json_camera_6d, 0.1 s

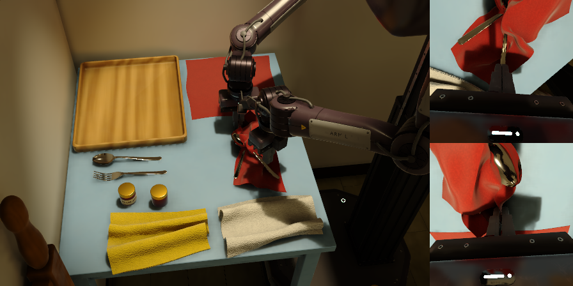R 68 -58 1412, 0 66 75, -99 9 -8, 2. L 140 40 1274, 0 66 75, 79 -46 40, 0. Base. Camera 1039, 0 -66 -75
{"right": {"position": [0.068, -0.058, 1.412], "rotation": [0.119, 0.747, -0.654, -0.993, 0.089, -0.080], "gripper": 0.002}, "left": {"position": [0.140, 0.040, 1.274], "rotation": [-0.611, -0.596, 0.521, 0.792, -0.461, 0.400], "gripper": 0.000}, "base": [0.000, 0.000, 0.000]}

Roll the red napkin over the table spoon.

{"right": {"position": [0.068, -0.058, 1.412], "rotation": [0.120, 0.747, -0.654, -0.993, 0.090, -0.079], "gripper": 0.003}, "left": {"position": [0.136, 0.038, 1.288], "rotation": [-0.627, -0.586, 0.513, 0.779, -0.474, 0.411], "gripper": 0.023}, "base": [0.000, 0.000, 0.000]}
